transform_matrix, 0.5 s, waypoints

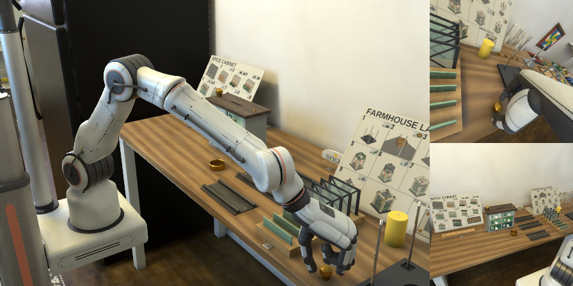R 420 -609 33, 0 0 -100, 76 -66 0, 23, tips 21 35 176, 21 98 178, 9 62 106, -14 57 93, -30 55 85. Base. Camera -218 -1162 694, 48 78 -39, 85 -53 -2
matrix: 0.656 0.755 0.002 0.420 0.755 -0.656 0.002 -0.609 0.003 0.000 -1.000 0.033; gripper: 0.023; thumb: 0.021 0.035 0.176; index: 0.021 0.098 0.178; middle: 0.009 0.062 0.106; ring: -0.014 0.057 0.093; little: -0.030 0.055 0.085
base: 0.000 0.000 0.000

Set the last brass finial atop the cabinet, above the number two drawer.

matrix: 0.654 0.757 0.001 0.420 0.757 -0.654 0.000 -0.610 0.001 0.001 -1.000 0.033; gripper: 0.013; thumb: 0.021 0.041 0.176; index: 0.021 0.091 0.178; middle: 0.009 0.061 0.106; ring: -0.014 0.056 0.093
